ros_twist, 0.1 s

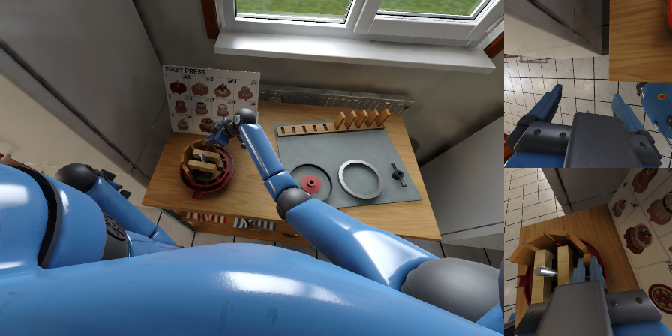R 552 242 128, 6 69 -72, 100 -8 0, 11. L 287 512 168, 23 33 -92, -21 -90 -38, 94. Base. Camera 95 9 785, 47 6 -88, 12 -99 0

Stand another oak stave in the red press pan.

right_twist: {linear: {x: 0.000, y: 0.000, z: 0.000}, angular: {x: 0.00, y: 0.00, z: 0.00}}
right_gripper: {position: 0.000}
left_twist: {linear: {x: 0.000, y: 0.000, z: 0.000}, angular: {x: 0.00, y: 0.00, z: 0.00}}
left_gripper: {position: 0.094}
cmd_vel: {linear: {x: 0.000, y: 0.000}, angular: {z: 0.00}}
